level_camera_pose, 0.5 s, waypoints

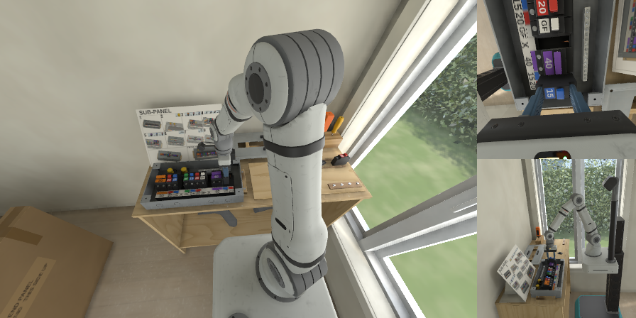R -58 577 439, 0 100 -1, -9 1 100, 45. Base. Head -5 49. Camera 694, 0 76 66, 100 0 0
R486644360500600499491501600045 B500500500 E500500

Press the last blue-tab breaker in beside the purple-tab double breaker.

R485646360500600499491501600033
